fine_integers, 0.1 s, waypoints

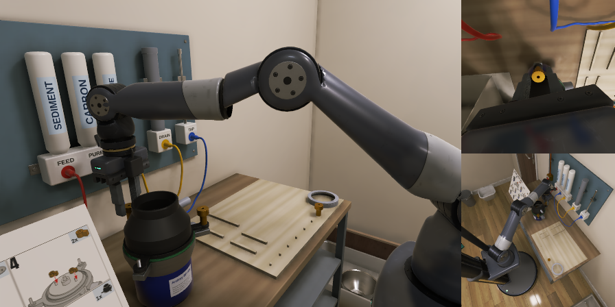R 633 297 175, 0 -1 -100, 22 -98 1, 34. Base. Camera 100 582 457, 61 -73 -29, -77 -63 -4
63317,29706,17519,31142,3498,-11,3442,0,0,0

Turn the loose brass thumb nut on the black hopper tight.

63330,29615,17591,31400,87,30,42,37,-27,-3
